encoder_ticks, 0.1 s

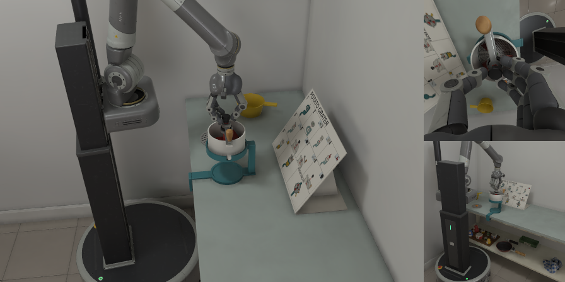R joints 29 4 0 128 -15 56 158, 396 -183 281, 0 0 -100, -93 37 0, 31, tips 0 -26 176, 30 20 177, 0 28 179, -30 20 177. Torso joints 783. Base. Camera 63 -1554 1212, 16 79 -60, 97 -22 -3
2376,2089,2048,3510,1882,2685,3845,31,0,-26,176,30,20,177,0,28,179,-30,20,177,783,0,0,2048

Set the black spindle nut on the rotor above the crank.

2381,2089,2054,3510,1881,2685,3634,38,0,-31,176,30,27,178,0,32,179,-30,27,178,783,0,0,2048
